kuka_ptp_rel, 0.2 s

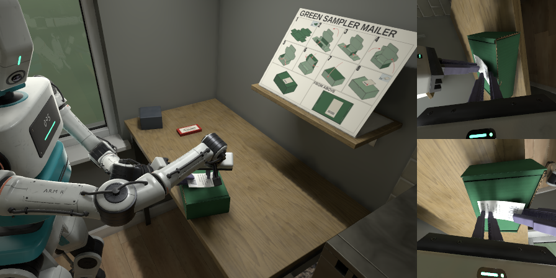R joints 79 11 -74 49 95 -71 -46, 628 14 94, 9 50 -86, -98 18 0, 9. L joints 35 -11 -59 91 -36 -105 149, 541 0 98, 79 35 -51, -53 -4 -85, 14. Torso joints 383. Base. Camera 470 -744 775, 16 81 -56, 98 -17 2

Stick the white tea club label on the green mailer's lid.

R: PTP_REL {A1 0.06, A2 -0.03, A3 0.01, A4 -0.04, A5 0.01, A6 -0.06, A7 0.02}
R: GRIP(9.6)
L: PTP_REL {A1 -3.26, A2 -0.54, A3 0.79, A4 3.71, A5 -3.35, A6 -0.89, A7 -2.77}
L: GRIP(14.2)
